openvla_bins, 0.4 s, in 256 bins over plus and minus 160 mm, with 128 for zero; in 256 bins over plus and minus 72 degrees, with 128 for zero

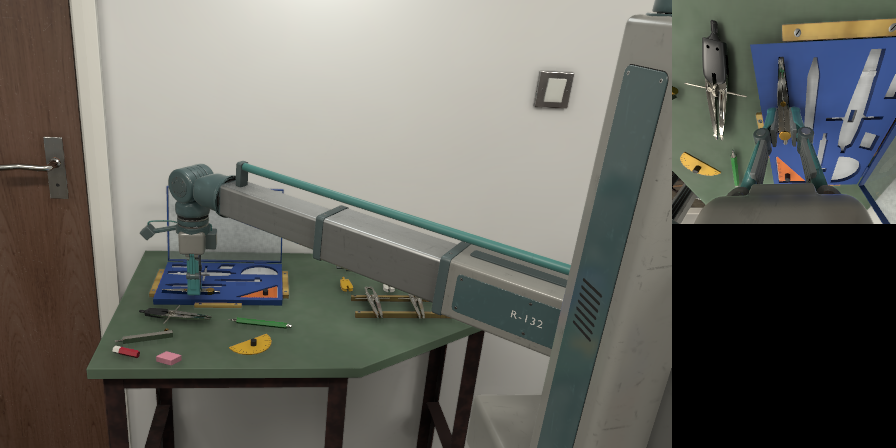R -301 131 1264, -6 93 35, -9 -36 93, 14. Camera 630, 6 -93 -36

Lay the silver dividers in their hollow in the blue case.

128 128 128 128 128 128 78
